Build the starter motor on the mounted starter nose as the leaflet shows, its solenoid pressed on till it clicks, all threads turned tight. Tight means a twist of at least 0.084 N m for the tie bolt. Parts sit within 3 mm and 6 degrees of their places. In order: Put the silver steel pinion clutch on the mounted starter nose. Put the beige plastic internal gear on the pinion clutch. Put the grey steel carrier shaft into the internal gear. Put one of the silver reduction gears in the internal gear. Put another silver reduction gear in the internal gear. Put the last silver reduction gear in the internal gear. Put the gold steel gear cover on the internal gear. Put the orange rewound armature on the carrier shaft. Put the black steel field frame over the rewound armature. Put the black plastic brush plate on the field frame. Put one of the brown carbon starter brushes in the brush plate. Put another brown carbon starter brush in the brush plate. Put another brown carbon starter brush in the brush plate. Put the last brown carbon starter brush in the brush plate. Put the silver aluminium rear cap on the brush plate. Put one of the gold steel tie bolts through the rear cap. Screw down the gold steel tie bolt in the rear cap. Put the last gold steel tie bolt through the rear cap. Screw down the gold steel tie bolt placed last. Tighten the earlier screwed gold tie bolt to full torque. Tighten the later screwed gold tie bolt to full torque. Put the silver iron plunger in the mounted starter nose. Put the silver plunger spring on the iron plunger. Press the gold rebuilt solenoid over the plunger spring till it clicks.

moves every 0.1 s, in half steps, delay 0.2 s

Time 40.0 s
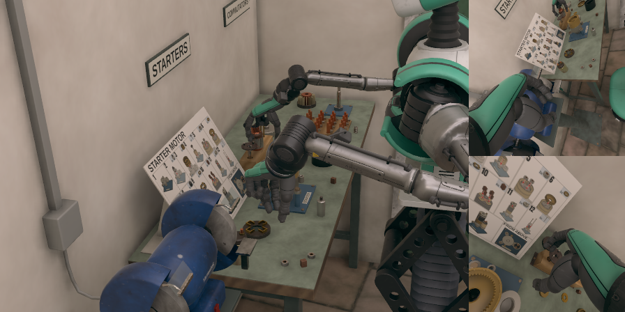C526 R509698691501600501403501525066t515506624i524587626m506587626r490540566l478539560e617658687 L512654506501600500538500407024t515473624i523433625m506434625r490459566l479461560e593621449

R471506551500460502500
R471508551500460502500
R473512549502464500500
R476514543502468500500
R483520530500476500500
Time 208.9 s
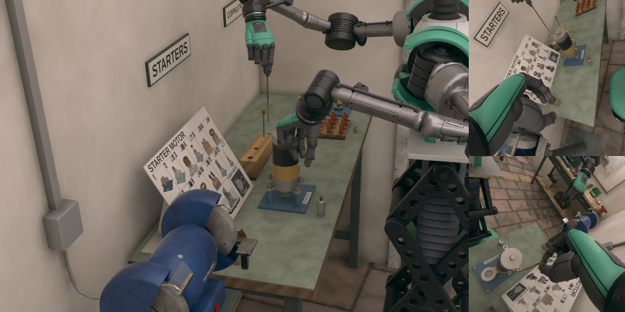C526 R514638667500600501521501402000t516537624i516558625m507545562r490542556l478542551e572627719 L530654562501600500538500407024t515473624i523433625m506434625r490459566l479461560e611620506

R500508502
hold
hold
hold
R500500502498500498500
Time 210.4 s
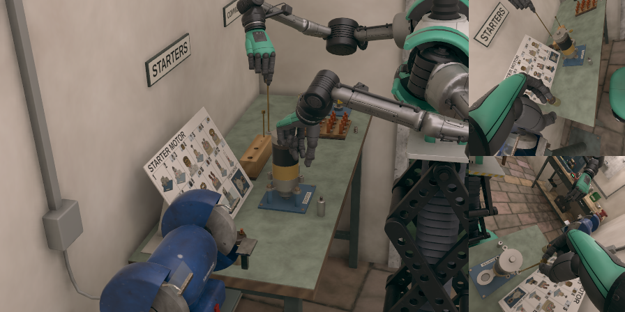C526 R513644666501600499521498402000t516537624i516558625m507545562r490542556l478542551e573630719 L530654562501600500538500407024t515473624i523433625m506434625r490459566l479461560e611620506

hold
hold
R500522500
R500544502
R500560502
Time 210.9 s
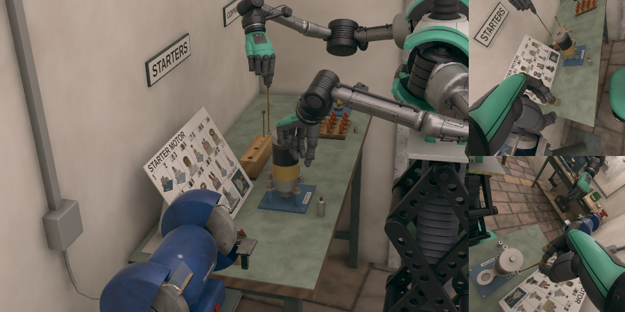C526 R513645666501600499521498402000t516537624i516558625m507545562r490542556l478542551e574632719 L530654562501600500538500407024t515473624i523433625m506434625r490459566l479461560e611620506

R500566502
R500570500
R502568500
R500568500
R500564500
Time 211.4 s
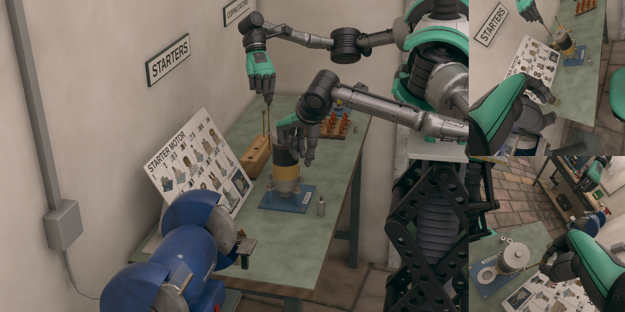C526 R513662666501600499521498402000t516537624i516558625m507545562r490542556l478542551e577640720 L530654563501600500538500407024t515473624i523433625m506434625r490459566l479461560e611620506

R500552500
R500534500
R500516500
R500504500
hold
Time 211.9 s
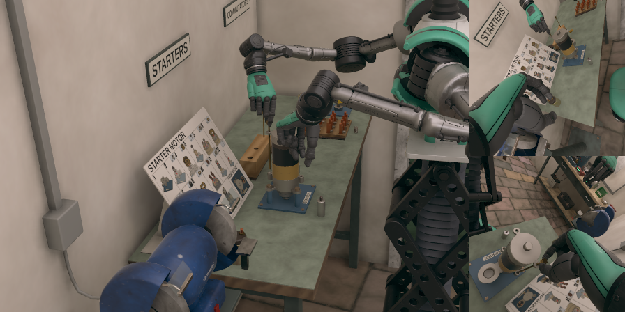C526 R513675666501600499521498402000t516537624i516558625m507545562r490542556l478542551e579645720 L530654562501600500538500407024t515473624i523433625m506434625r490459566l479461560e611620506

hold
R502506500
R502514500
R500518500
R500516500
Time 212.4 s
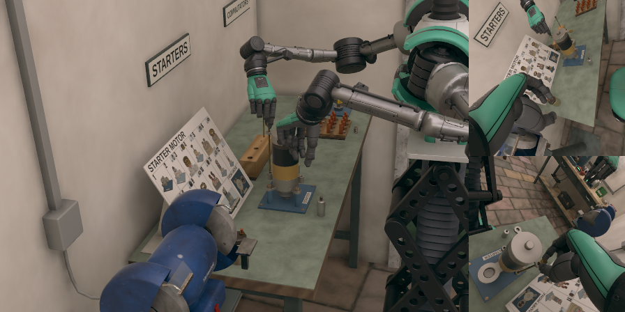C526 R514677666501600499522498402000t516537624i516558625m507545562r490542556l478542551e580646720 L530654562501600500538500407024t515473624i523433625m506434625r490459566l479461560e611620506

R500508500e500496504
R500502500
hold
hold
R502500498502508500500
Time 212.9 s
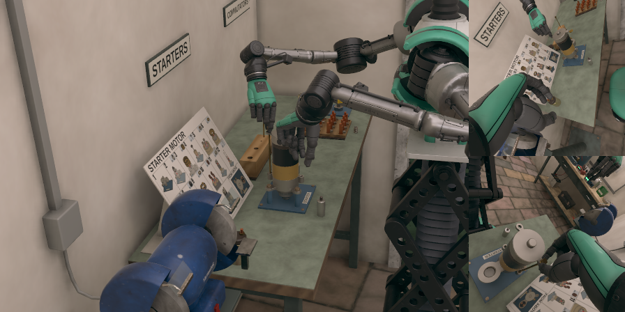C526 R514679666501600499521498402000t516537624i516558625m507545562r490542556l478542551e580646720 L530654563501600500538500407024t515473624i523433625m506434625r490459566l479461560e611620506

R504500496504516500500
R504498498504532500500
R504498498502546500500
R502500498500564500500
R502500498500576500500
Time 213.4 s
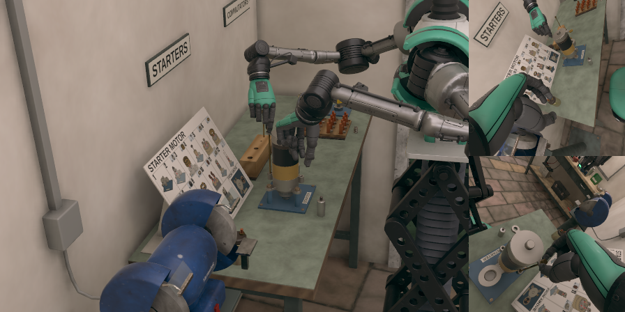C526 R514679666501600501500501400000t514537624i516558625m507545562r490542556l478542551e584648724 L530654563501600500538500407024t515473624i523433625m506434625r490459566l479461560e611620506

R502500498500580500500
R502500498500582500500
R500500498500582500500
R500500498498582502500
R500500498500582502500t504514496r500501500
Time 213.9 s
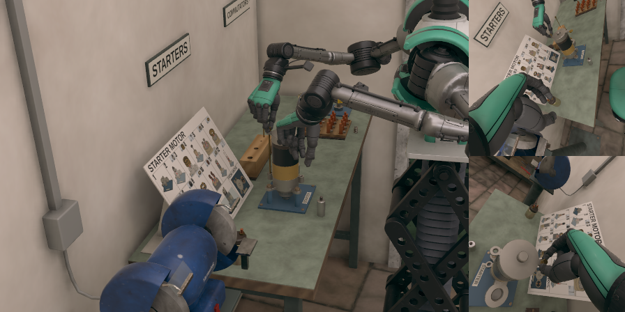C526 R514680666502600501434502425000t514537624i516557625m507545562r490542556l478542551e594652731 L530654563501600500538500407024t515473624i523433625m506434625r490459566l479461560e611620506

R500500498500582500500
R500500496500582500500
R500500496500582500500
R498500498500582500500t507513496
R498500498500584500500
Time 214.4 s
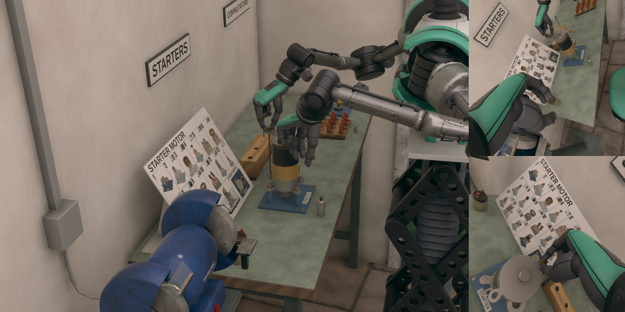C526 R514679666501600500401501489000t513537624i516557625m507545562r490543556l478542551e594656728 L530654563501600500538500407024t515473624i523433625m506434625r490459566l479461560e611620506

R498500498502584500500
R498500498502580500500e462506442
R498500498502564502500
R498500498502550502500
R498500500502542500500e476496468
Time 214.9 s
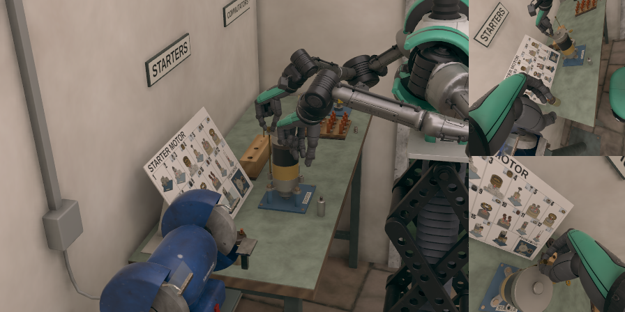C526 R514679666500600500417500555000t514537624i516557625m507545562r490543556l478542551e586659714 L530654562500600500538500407024t515473624i523433625m506434625r490459566l479461560e611620506

R498500496500540500500e456444503
R497500494500548500500t507514495e433376529
R496500500500562498500e427346516
R496500502500574498500e438358485
R496500502502580498500e452384461
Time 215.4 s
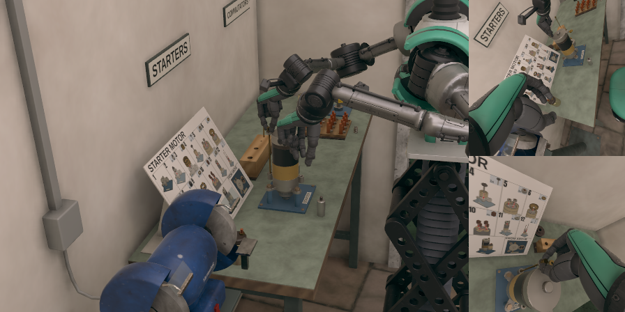C526 R514679666500600500448500585000t515538624i516559625m507545562r490543556l478542551e574640715 L530653563500600500538500407024t515473624i523433625m506434625r490459566l479461560e611620506

R496498502502576500500e465412453
R496498502500566500500e475442454
R498498502500550500500e486466465
R498498504500534500500t503512496e491480477
R498498502500518500500
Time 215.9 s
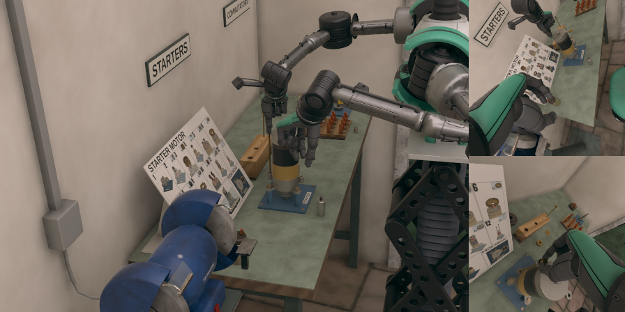C526 R514679666499600501506499600000t517537624i516558625m507545562r490543556l478542551e565620704 L530654562501600500538500407024t515473624i523433625m506434625r490459566l479461560e611621506

R498498502500508500500
hold
hold
R498500502500496500500t502510497i501491497e500490502
R498500502500490500500t501503499i501497499e500484504
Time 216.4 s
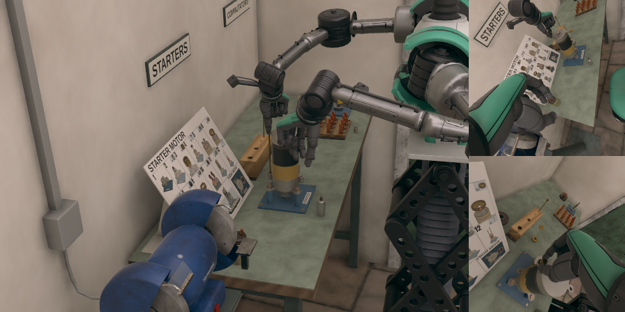C526 R514679666500600501514499599000t517537624i516558625m507545562r490543556l478542551e565619703 L530654562501600500538500407024t515473624i523433625m506434625r490459566l479461560e611621506

R498498502500488500500t500499500i500501500e500480504
R498500502500486500500t500499500i500501500
R498500502500476500500t500499500i499502500
R498500502500462500500t500498500i499502500e506482521
R500498502500442500500i500502500
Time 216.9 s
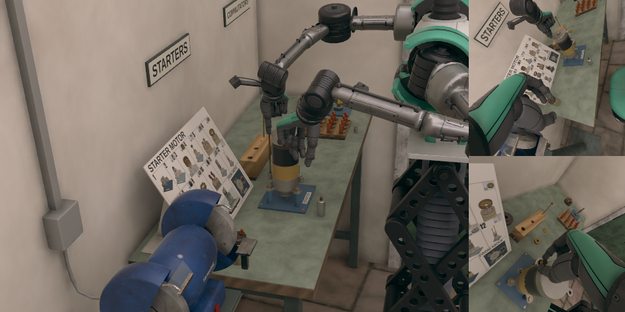C526 R514679666499600501501499600003t516535625i516560625m507545562r490543556l478542551e565615705 L530654562501600500538500407024t515473624i523433625m506434625r490459566l479461560e611620506

R500498500500424498500i500500499
R500498500500408500500i500499500e526466558
R500500500500400500500e536476569
R502500502500398500500
R502500502498398500500t500501499
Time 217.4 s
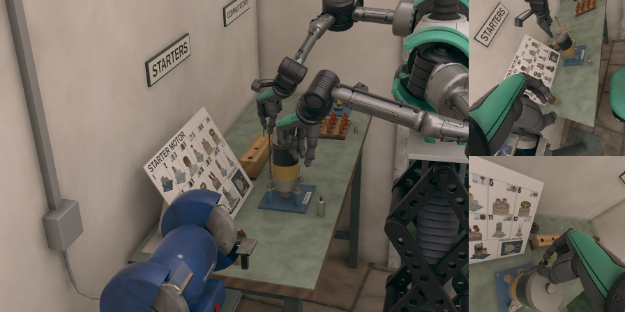C526 R513679666500600501435499576005t517533625i516561625m507545562r490543556l478542551e571608718 L530654562500600500538500407024t515473624i523433625m506434625r490459566l479461560e611620506

R500500502498398500500
R500500500500396500500e555494564
R500500500500396500500t499498500m500500502r500499501l500499501
R500500500498398500500e542490540 Le500500500
R498500502498410500500
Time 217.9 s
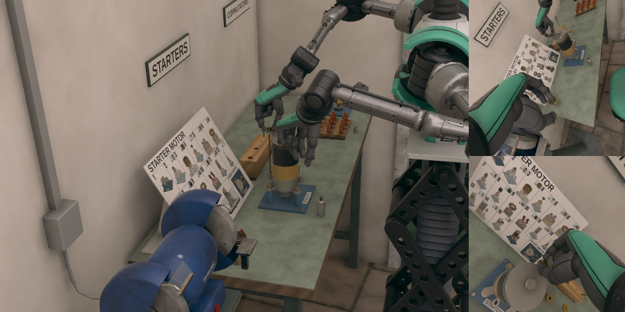C526 R514679666501600502400501492004t517533624i516560625m507545563r490543556l478542551e584607736 L530654563500600500538500407024t515473624i523433625m506434625r490459566l479461560e611620506

R498498502498420500500i500501500m500500502r500499502l501500501
R496498500498426500500r500500502l501500501
R496498500498428500500m500499501
R498500500498428500500m500500502r500500502l500499502e494568501
R500500500498424500500t499500500m499501504r500498503l501498503e489592491
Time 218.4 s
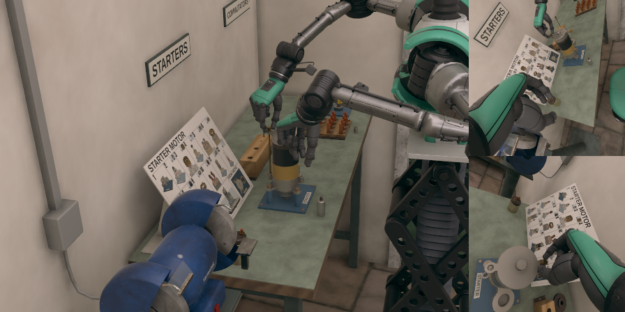C526 R513679666501600502432502426006t516532624i516562625m507544565r490542559l478541552e588608739 L530654562501600500538500407024t515473624i523433625m506434625r490459566l479461560e611621506

R500502502500412498500r500498504l500499505
R500496502500402500500m500501504r500498503
R502502498500396500500m500500502r500500502l500500503
R500500498500398500500m500500502r500500502
R500500498500404500500m500500502r500500502l500500502e443500420
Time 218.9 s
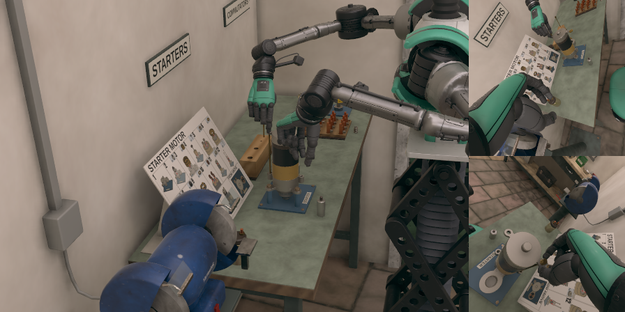C526 R514679667501600501508501400007t515532624i516562625m506545570r490540563l478539558e580624730 L530654563501600500538500407024t515473624i523433625m506434625r490459566l479461560e611620506

R500498500500416500500r500500502
R500498500502432502500e461484434
R500498500502450502500i500501500m500499501l501500500
R500500502502468500500
R500500502502482500500m500499501r500500501
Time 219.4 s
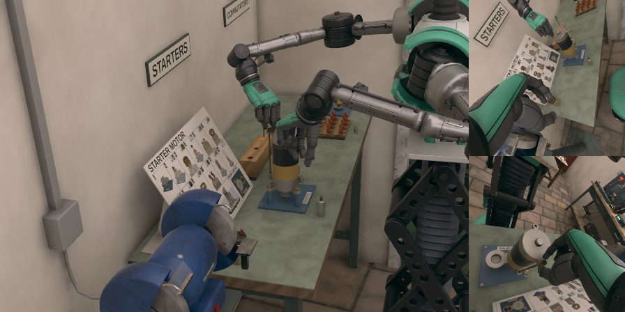C526 R514679666501600500570500428007t515532624i516562625m506545572r490540565l478539559e569623713 L530654562501600500538500407024t515473624i523433625m506434625r490459566l479461560e611621506

Rm500499501
hold
hold
R500500500500496500500i500499500m500500501
R500500500500492500500t500503500i500496500
hold
